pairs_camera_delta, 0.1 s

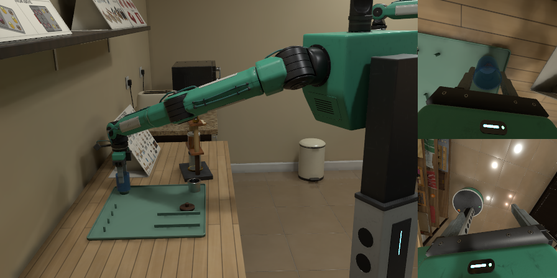R 759 -361 1854, 3 96 28, 90 -15 42, 110. L -360 161 1706, 3 96 28, 0 -28 96, 58. Camera 1555, -3 -96 -29

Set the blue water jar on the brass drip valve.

R: position x=+0 y=+0 z=+0 rotation rx=+0.0 ry=+0.0 rz=+0.1 | L: position x=-1 y=-14 z=-4 rotation rx=+0.1 ry=+0.0 rz=+0.1 grip=-8
